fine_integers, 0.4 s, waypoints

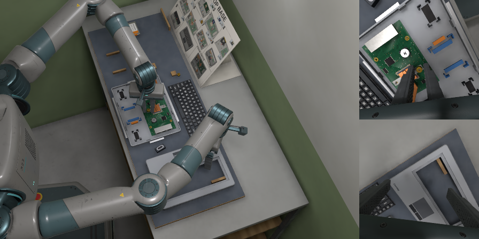R 746 51 970, 0 0 -100, -45 -89 0, 128. L 521 300 886, 0 1 -100, -98 19 0, 21. Base. Camera 525 -632 2510, 6 47 -88, 99 -11 1
74604,5124,97008,-30543,7231,-21,12800,52092,29959,88617,-19951,24211,62,2113,0,0,0

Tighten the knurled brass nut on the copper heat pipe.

74595,5131,97038,-30540,7229,-24,12800,52102,29871,88620,-20057,24141,65,13,0,11,-1
